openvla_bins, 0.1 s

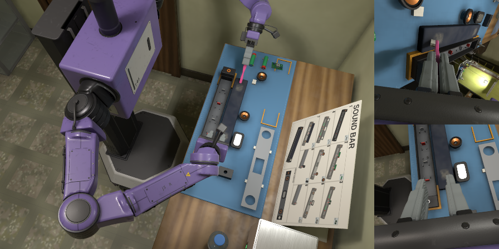R 98 43 1047, 25 -32 91, 95 27 -16, 30. L 243 -259 1297, -22 93 28, -22 23 -95, 6. Base. Camera 1160, -2 -43 -90

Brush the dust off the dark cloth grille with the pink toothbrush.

128 128 128 128 128 128 82 121 147 116 128 128 128 0 128 128 128
